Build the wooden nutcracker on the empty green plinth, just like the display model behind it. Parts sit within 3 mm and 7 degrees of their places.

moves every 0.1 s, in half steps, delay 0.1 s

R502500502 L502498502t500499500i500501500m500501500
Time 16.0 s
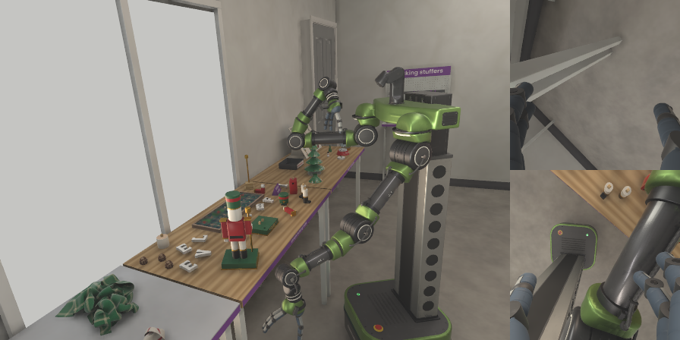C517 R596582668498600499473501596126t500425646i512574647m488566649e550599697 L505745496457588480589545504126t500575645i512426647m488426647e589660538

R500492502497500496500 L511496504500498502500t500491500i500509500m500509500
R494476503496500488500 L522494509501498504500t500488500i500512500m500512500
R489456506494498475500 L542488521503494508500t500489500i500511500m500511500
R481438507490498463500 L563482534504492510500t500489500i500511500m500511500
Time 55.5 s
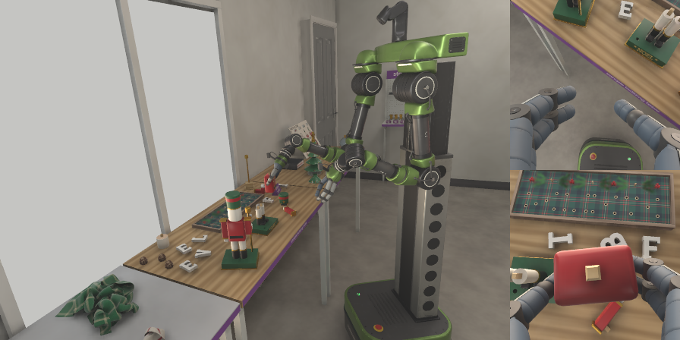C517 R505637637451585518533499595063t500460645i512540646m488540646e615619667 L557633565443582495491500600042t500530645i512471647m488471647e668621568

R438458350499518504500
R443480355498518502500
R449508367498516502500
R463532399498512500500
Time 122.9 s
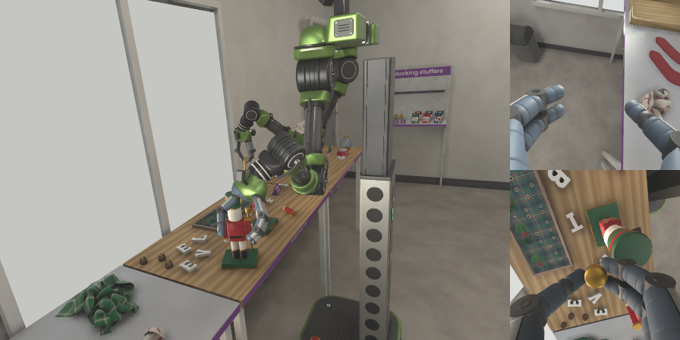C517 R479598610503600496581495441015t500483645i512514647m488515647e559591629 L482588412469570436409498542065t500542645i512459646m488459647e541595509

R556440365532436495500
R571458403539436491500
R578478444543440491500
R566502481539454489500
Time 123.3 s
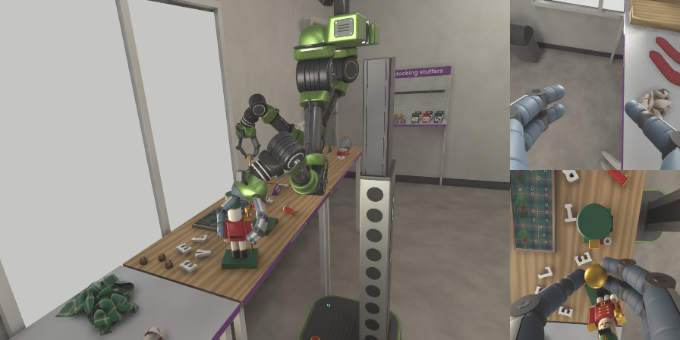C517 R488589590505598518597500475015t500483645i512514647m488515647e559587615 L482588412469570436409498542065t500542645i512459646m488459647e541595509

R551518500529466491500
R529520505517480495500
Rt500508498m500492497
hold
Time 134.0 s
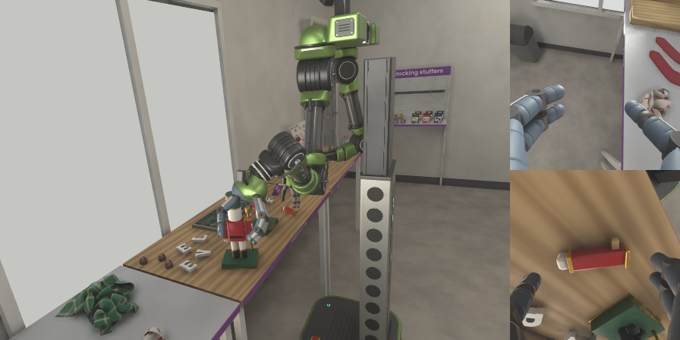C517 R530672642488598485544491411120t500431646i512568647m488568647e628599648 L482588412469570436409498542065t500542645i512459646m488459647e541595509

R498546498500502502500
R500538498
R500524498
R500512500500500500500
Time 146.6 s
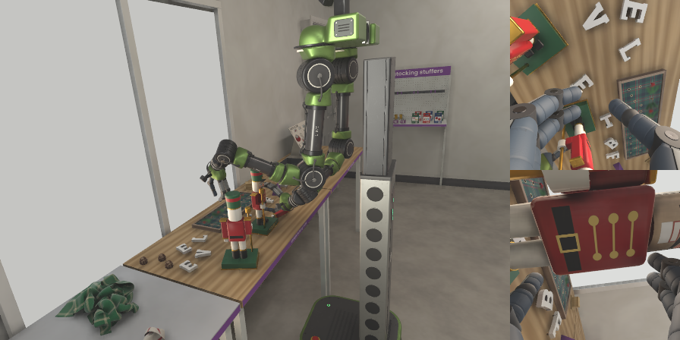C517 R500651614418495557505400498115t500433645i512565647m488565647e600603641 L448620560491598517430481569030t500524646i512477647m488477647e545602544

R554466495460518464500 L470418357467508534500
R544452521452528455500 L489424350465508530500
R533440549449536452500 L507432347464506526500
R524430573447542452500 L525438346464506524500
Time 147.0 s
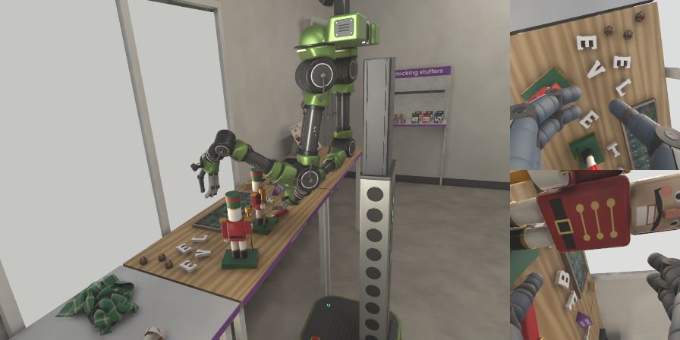C517 R509647613424519563489402517115t500433645i512565647m488565647e604603646 L441607537472596503437480575030t500524646i512477647m488477647e539602541

R518422594446544456500 L543446347461506523500
R516416609443546465500 L560452350461506521500
R512414622439546476500 L573458358460506517500
R512418630436546491500 L578464375462504515500
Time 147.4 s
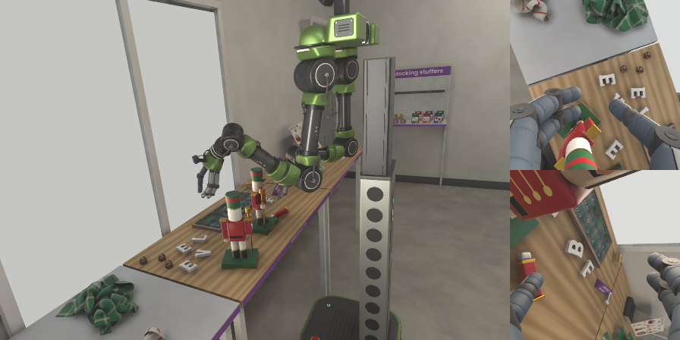C517 R512635628452558565474419553115t500433645i512565647m488565647e607603647 L446598510458589483443488581030t500524646i512477647m488477647e541602538

R509424636434546503500 L572470399467504512500
R507430637436546515500 L557478430475502508500
R504436635438546527500 L536488460
R505444627441546536500
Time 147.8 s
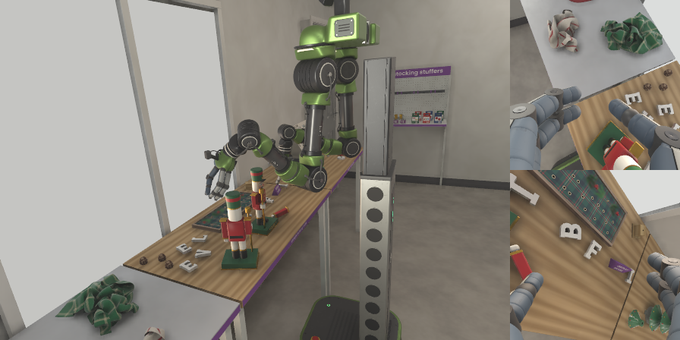C517 R513625645465578552487441580115t500433645i512565647m488565647e610602645 L456594495452583471445498584030t500524646i512477647m488477647e544602538

R504452619446546543500
R504460609449546545500
R505466601451546545500
R507470590456542540500
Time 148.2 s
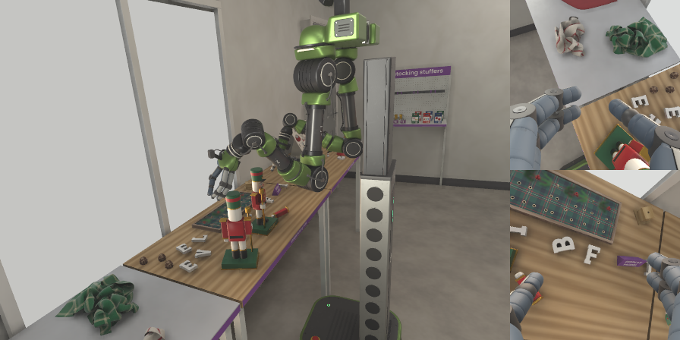C517 R513617666458585533522474594115t500433645i512565647m488565647e615602639 L457593492452582468445500584030t500524646i512477647m488477647e545602538

R509474578463536533500
R510480557473528523500
hold
R505494515493508507500
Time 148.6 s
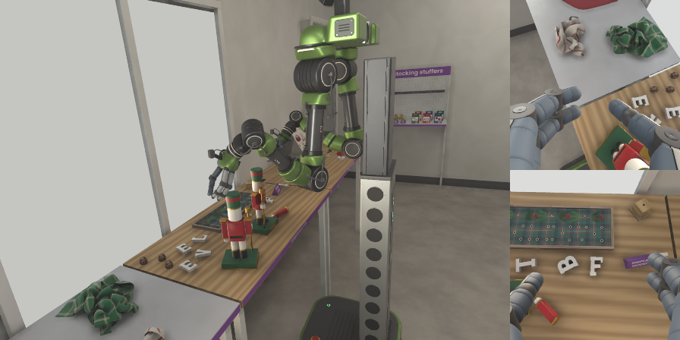C517 R514614677450583525542498591115t500433645i512565647m488565647e615601635 L457593492452582468445500584030t500524646i512477647m488477647e545602538

hold
hold
hold
hold
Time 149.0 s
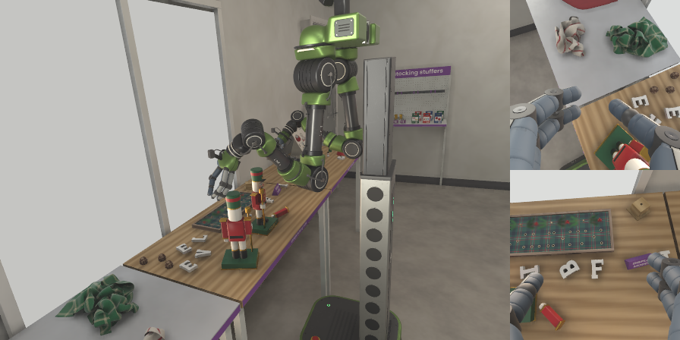C517 R514613678449582525544500590115t500433645i512565647m488565647e615601635 L457593492452582468445500584030t500524646i512477647m488477647e545602538

R501520484493504493500
R498542466481510485500
R497570444467520471500
R494588428457528461500
R495598420451534451500
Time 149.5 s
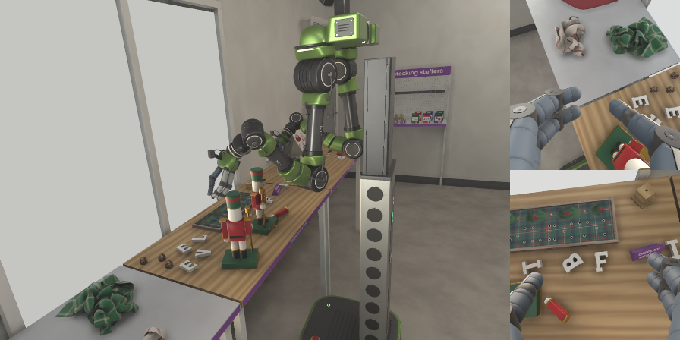C517 R514618674455587520548504588115t500433645i512565647m488565647e616601636 L457593492452582468445500584030t500524646i512477647m488477647e545602538

R494602418448538444500
R495602420447540440500
R493600420451542437500
R493600420455542435500
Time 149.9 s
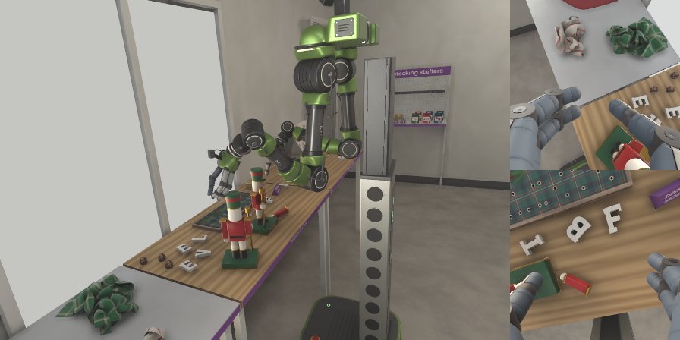C517 R513637659488599498568510572115t500433645i512565647m488565647e608603642 L457593492452582468445500584030t500524646i512477647m488477647e545602538

R492602418458544434500
R494608414462544433500
R495610412469544436500
R497600419477536445500
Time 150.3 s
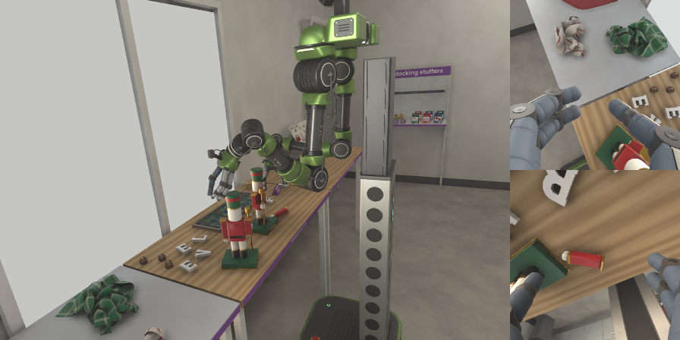C517 R512653646521594475584495553115t500433645i512565647m488565647e597603645 L457593492452582468445500584030t500524646i512477647m488477647e545602538

R497584434485528458500
R501554455489518473500
hold
R503510491
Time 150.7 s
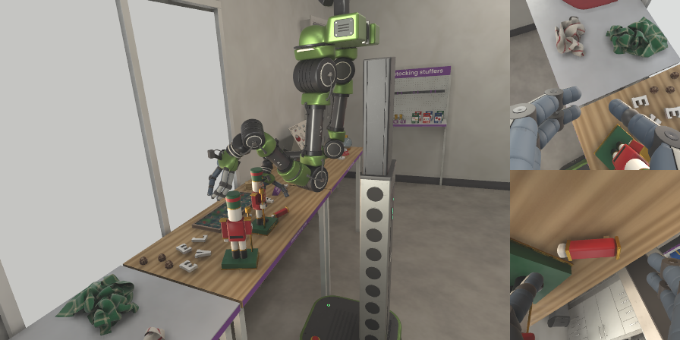C517 R512665636537585463589479541115t500433645i512565647m488565647e591602646 L457593492452582468445500584030t500524646i512477647m488477647e545602538

hold
hold
hold
R507522495
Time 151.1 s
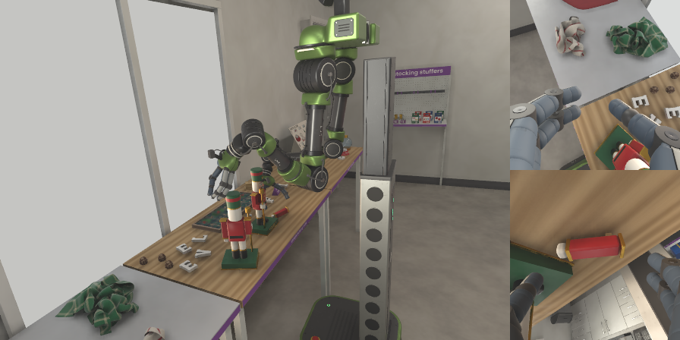C517 R512666635538584461589479541115t500433645i512565647m488565647e590602646 L457593492452582468445500583030t500524646i512477647m488477647e545602538

R511544490502500502500
R516560485
R516564485
R516556487
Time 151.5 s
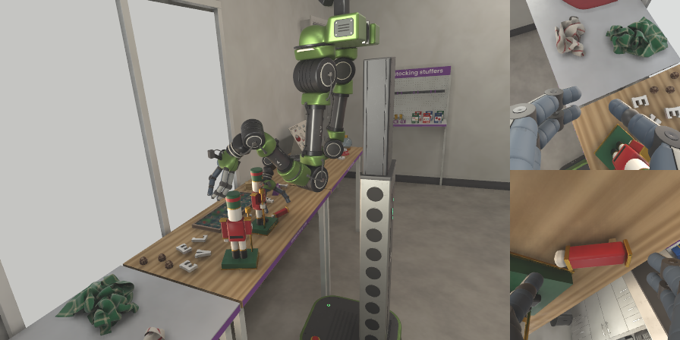C517 R513673633538585462589479541115t500433645i512565647m488565647e591602646 L457593492452582468445500584030t500524646i512477647m488477647e545602538

R512546490
R509528494
hold
hold
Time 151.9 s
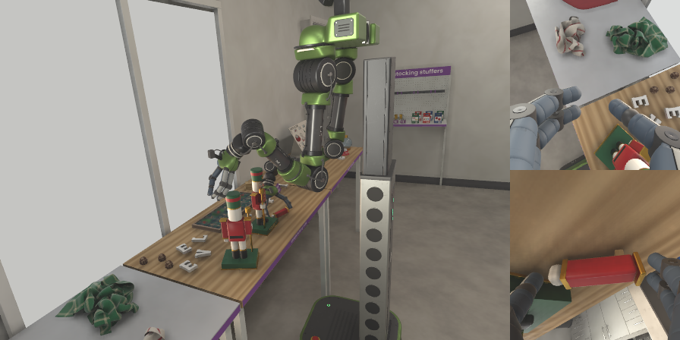C517 R515680632537585462589479540115t500433645i512565647m488565647e591602646 L457593492452582468445500584030t500524646i512477647m488477647e545602538

Rt500505501i500497500m500496500
Rt500513501i500489500m500489500
Ri500489500m500489500
Rt500511500i500489500m500489500
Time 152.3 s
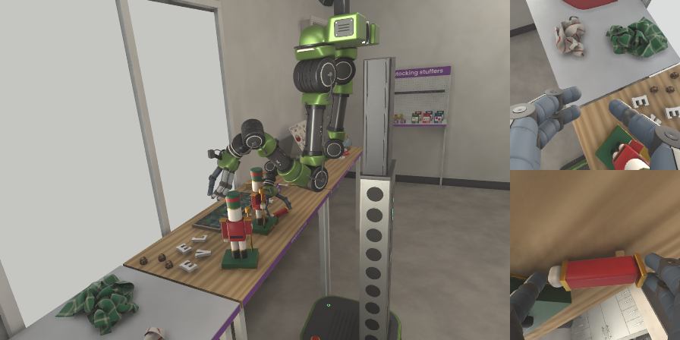C517 R515680632537585462589479540098t500442646i512557647m488557647e591602646 L457593492452582468445500584030t500524646i512477647m488477647e545602538

Rt500500499i500501500m500501500
Rt500505501i500497501m500497501
Rt500511501i500493501m500493501
Rt500515501i500488501m500488501
Rm500488501
Rt500515500i500487500m500486500
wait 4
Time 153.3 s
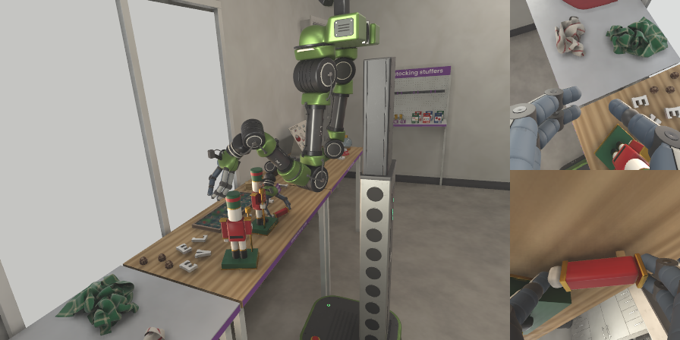C517 R515680632537585462589479540095t500444645i512556647m488556646e591602646 L457593492452582468445500584030t500524646i512477647m488477647e545602538

R503480504500498502500 L496502523506502499500
R503464506503492506500 L486506547512504496500
R504456510507480517500 L475512581519506493500
R504458510513466530500 L468516609525508492500
R504464510519452541500 L463520632529510489500
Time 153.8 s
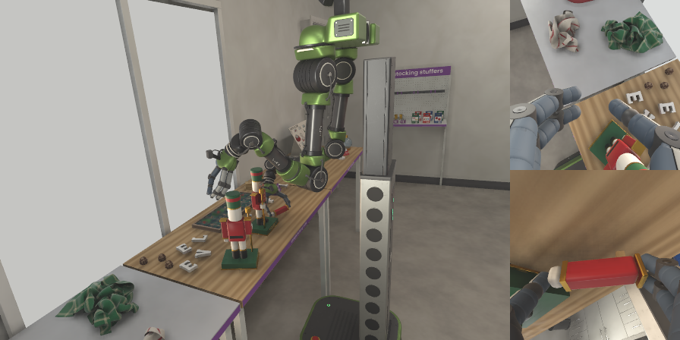C517 R515676633536587465588481543095t500444645i512556647m488556646e593602646 L455594498453584473446497584030t500524646i512477647m488477647e545602538

R501468508523444551500 L463522644533510488500
R501470508525438555500 L462524648534510486500
R501472506528436558500 L462524650534510486500
R500474502530436558500 L467530652535510482500
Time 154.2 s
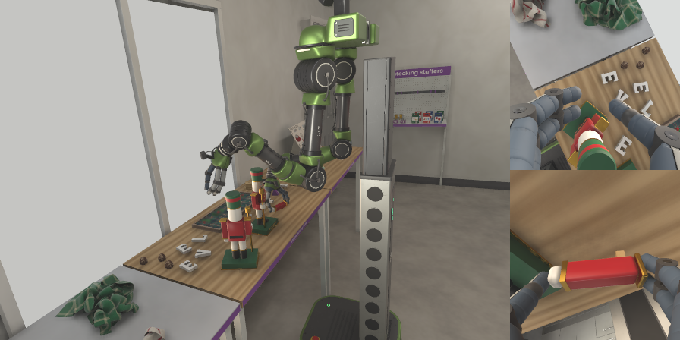C517 R515671635517597486573497568095t500444645i512556647m488556646e604603644 L448598522459591491450485585030t500524646i512477647m488477647e543602541

R500476498532436557500 L477536652537508478500
R497478496532438557500 L497546649540506471500
R497478494534438557500 L520556643541502465500
R497480494534438557500 L544574630539500457500
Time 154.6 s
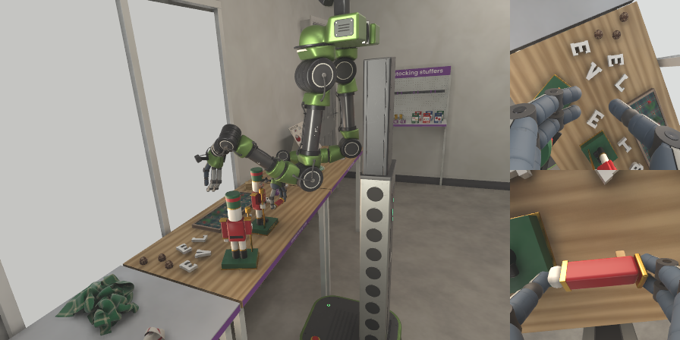C517 R513667635488599504545502589095t500444645i512556647m488556646e615602643 L445605546471595511451475583030t500524646i512477647m488477647e541602542

R499480494536438559500 L564590617536498451500
R499482492538440558500 L576602605528496449500
R496482490540440558500 L583608598517498446500
R494482489540440556500 L585610597506500450500
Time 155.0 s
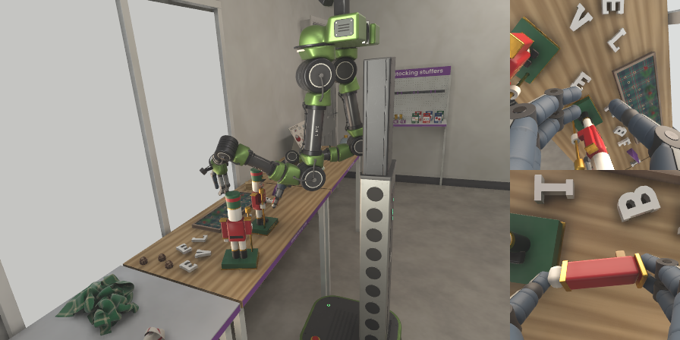C517 R512665634459591512518495598095t500444645i512556647m488556646e624600644 L453617563492596527444473579030t500524646i512477647m488477647e546602544

R494484489542440556500 L585608597496504454500
R494484489542442556500 L584598600489506461500
R494486489544442556500 L579582598484510468500
R494486489546442555500 L565558586486510478500
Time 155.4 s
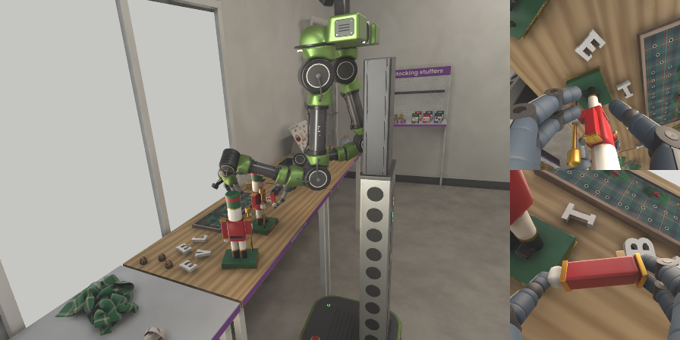C517 R510662633427568511488471595095t500444645i512556647m488556646e633598645 L468635580520594526440490579030t500524646i512477647m488477647e552603545

R492484489546444555500 L550536571490508488500
R492486491547444553500 L532518545495504493500
R490484491547446553500 L518508523
R490484491547448551500
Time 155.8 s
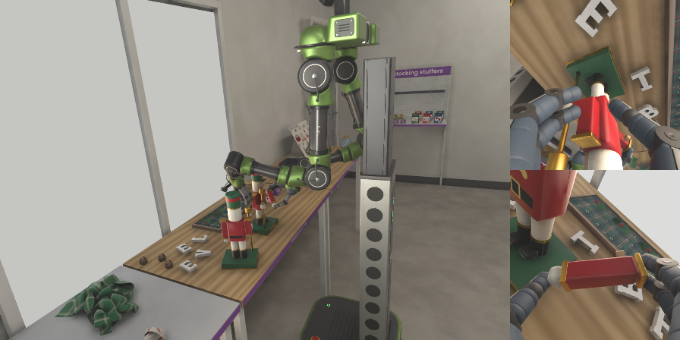C517 R508659631409542500474444579095t500444645i512556647m488556646e635597643 L476641591528594520443500582030t500524646i512477647m488477647e553603545

R490484489549448551500 L504500501
R488484490551448548500
R486482490551448550500
R487482492553448550500
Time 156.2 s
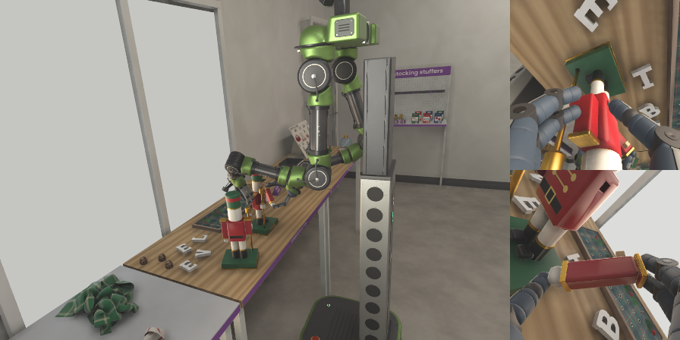C517 R506656629404522484473422557095t500444645i512556647m488556646e634597641 L476642592529594520443500582030t500524646i512477647m488477647e553603545

R487480492555448550500
R484478490555450548500
R484478490554454544500
R486482486545462537500
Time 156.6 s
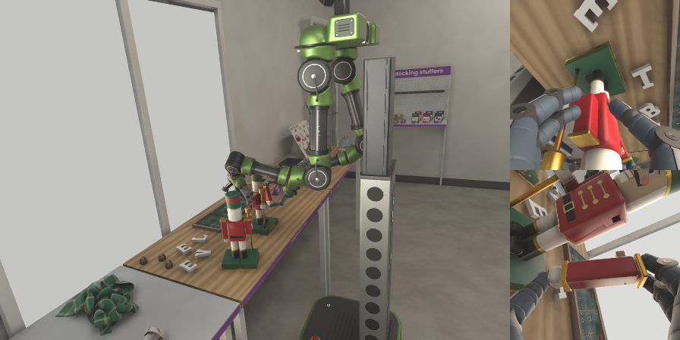C517 R503652628409503458487403522095t500444645i512556647m488556646e628599638 L476642592528594520443500582030t500524646i512477647m488477647e553603545

R487486482535470527500
R489490482521482517500
R491492483
hold
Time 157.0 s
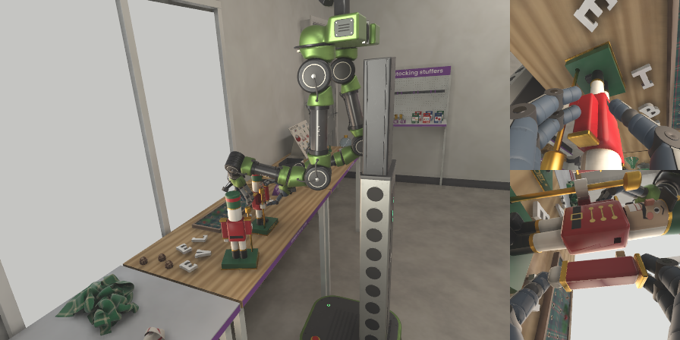C517 R501650625417499444499400503095t500444645i512556647m488556646e625600639 L476642592528594520443500582030t500524646i512477647m488477647e553603545

hold
hold
R502498498
hold
hold
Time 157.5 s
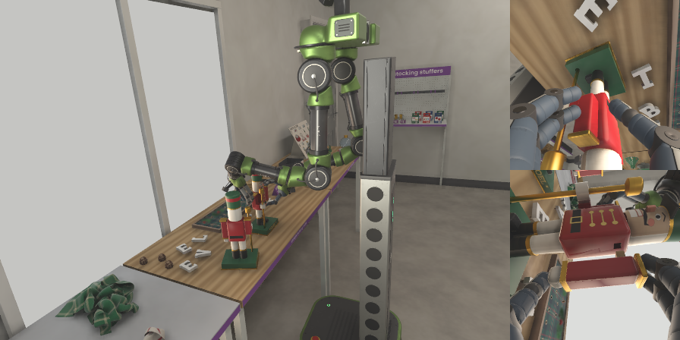C517 R500650624417499444500400502095t500444645i512556647m488556646e625600639 L476642592528594520443500582030t500524646i512477647m488477647e553603545

R502498500
hold
R502498498 L502498502
R499498494 L505498503
R496498488 L505500507
R496498488 L506500509
R496498488 L506500509
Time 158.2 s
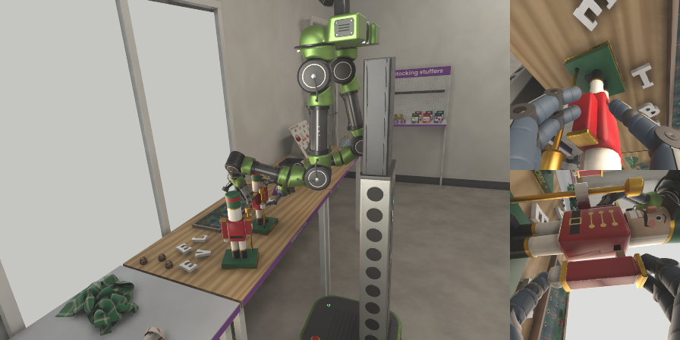C517 R500650623417499444500400502095t500444645i512556647m488556646e624600640 L477642592528594520443500582030t500524646i512477647m488477647e553603545

R498498488 L506498509
R498498488 L505498507
R498498488 L505498505
R496500488
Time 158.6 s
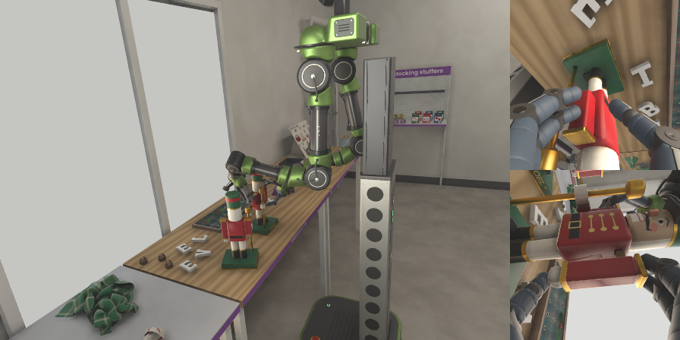C517 R499650621417499444500400502095t500444645i512556647m488556646e624600641 L477642594529594520443500582030t500524646i512477647m488477647e553603545

hold
R499498494
hold
hold
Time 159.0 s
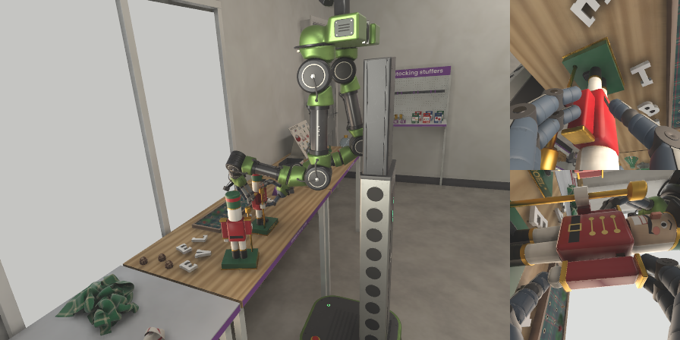C517 R498650620417499444500400502095t500444645i512555647m488556646e624600641 L477642594528594520443500582030t500524646i512477647m488477647e553603545

hold
R502498498
R501498494
R498500490500502500500
R498500486
R498500486
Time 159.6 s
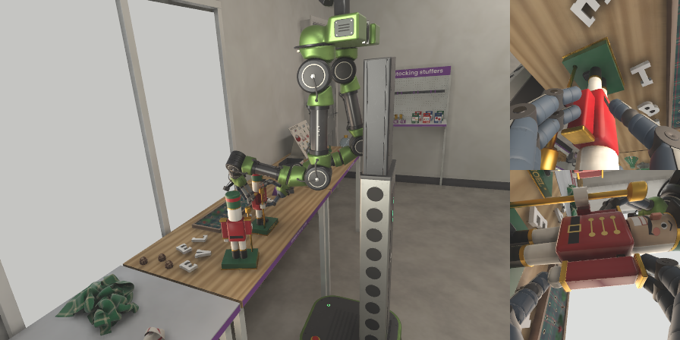C517 R498650619417499444500400502095t500444645i512555647m488555646e624600641 L477642594528594520443500582030t500524646i512477647m488477647e553603545

hold
R499500496
hold
hold
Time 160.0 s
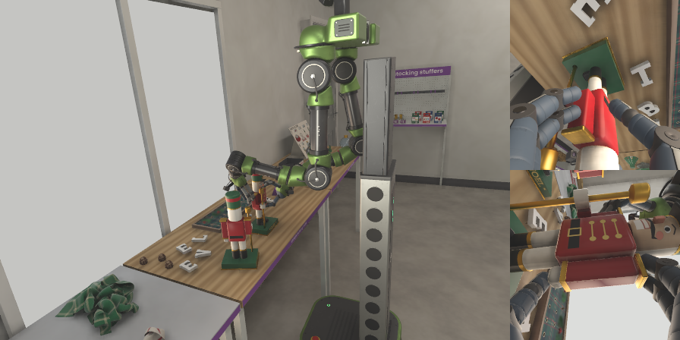C517 R497650618417499445500400502095t500444645i512555647m488556646e624600642 L477642594528594520443500582030t500524646i512477647m488477647e553603545

hold
hold
R502500498
hold
R501500496
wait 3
R502498500
hold
Lm500500499
hold
hold
Lm500499500
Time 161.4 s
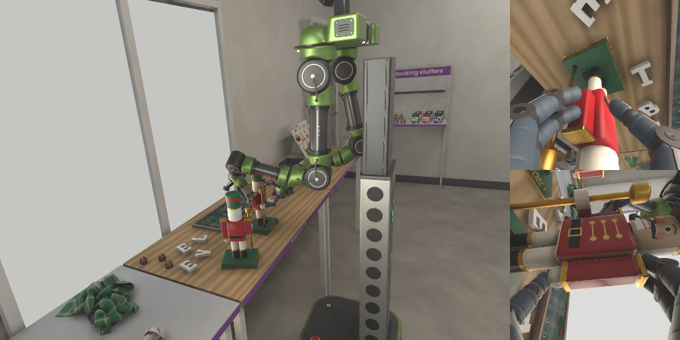C517 R497650618417499445500400502095t500444645i512556646m488556646e624600642 L477642594528594520443500582030t500524646i512477647m488477646e553603545

Rt500508501i500494501m500494501
Rt500501500i500500501m500500501 Lm500500501
Rt500498500i500502500m500502500
Rt500497500i500502500m500502500
R502500498t500496500i500503500m500503500
Rt500492500i500507500m500507500
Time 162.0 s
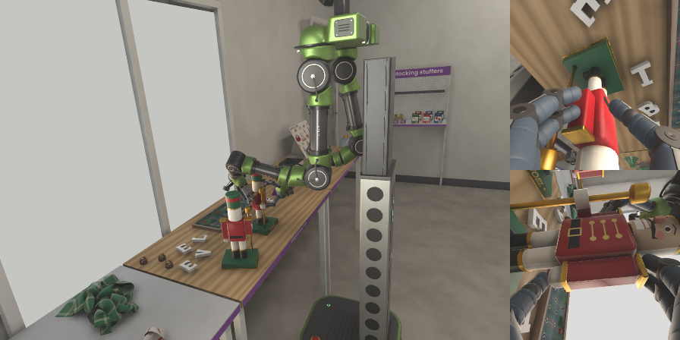C517 R497650618417499445500400502100t500441645i512558647m488558647e624600642 L477642594529594520443500582030t500524646i512477647m488477647e553603545

Rt500490500i500509500m500509500
hold
R502498500
hold
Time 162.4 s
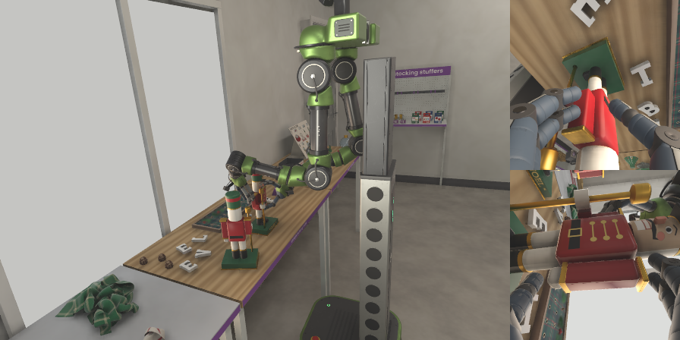C517 R497650618417499445500400502117t500432645i512566647m488567647e623600642 L477642594528594520443500582030t500524646i512477647m488477647e553603545

hold
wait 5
R513498516
R519498531
R522502545
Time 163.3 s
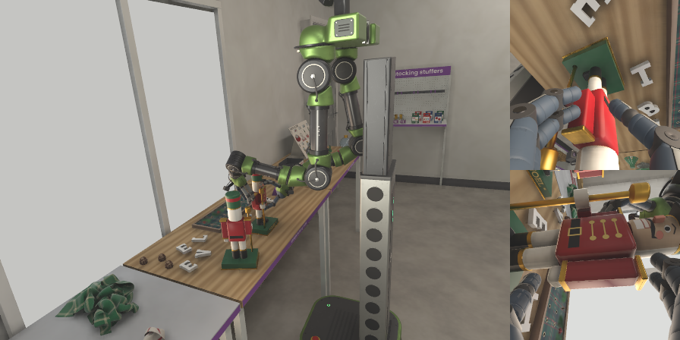C517 R498650619417499445500400502120t500431645i512567647m488568647e624600642 L477642594529594520443500582030t500524646i512477647m488477647e553603545

R518510550
R511526543
R503540530
R496546513
